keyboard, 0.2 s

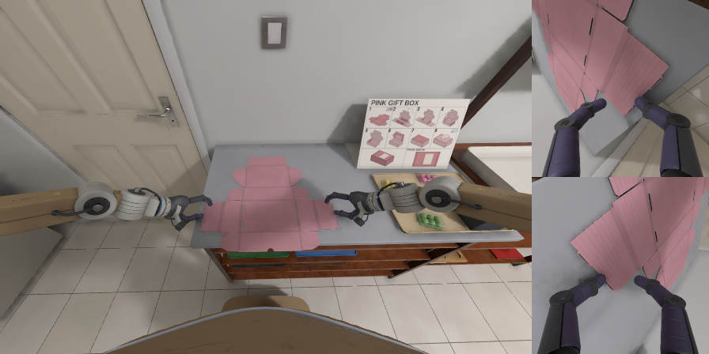R 250 573 352, -52 78 36, -65 -63 42, 41, tips 0 -29 146, 0 28 147. L -227 572 339, 51 77 39, -62 64 -45, 41, tips 0 29 146, 0 -28 146. Base. Head 0 49. Camera 605, 0 75 66, 100 0 0

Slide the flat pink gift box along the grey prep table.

R> a13 s10 L> a13 s9 x1 thumb 0 -1 -1
